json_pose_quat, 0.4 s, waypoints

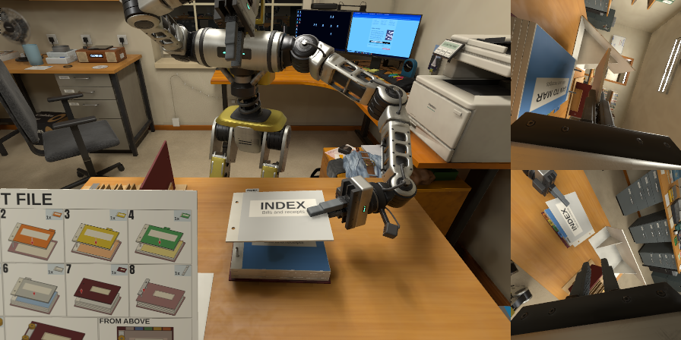R 440 134 1211, 59 13 -80, 81 -5 59, 20. L 538 345 928, 56 -83 -9, 6 -6 100, 3. Base. Camera 995 362 1327, -80 -26 -55, -31 95 1
{"right": {"position": [0.440, 0.134, 1.211], "rotation": [0.168, 0.673, 0.668, 0.269], "gripper": 0.020}, "left": {"position": [0.538, 0.345, 0.928], "rotation": [0.648, 0.703, 0.222, 0.192], "gripper": 0.003}, "base": [0.000, 0.000, 0.000]}

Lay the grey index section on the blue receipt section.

{"right": {"rotation": [0.168, 0.674, 0.668, 0.267]}, "left": {"position": [0.538, 0.350, 0.890], "rotation": [0.643, 0.703, 0.215, 0.215], "gripper": 0.000}}
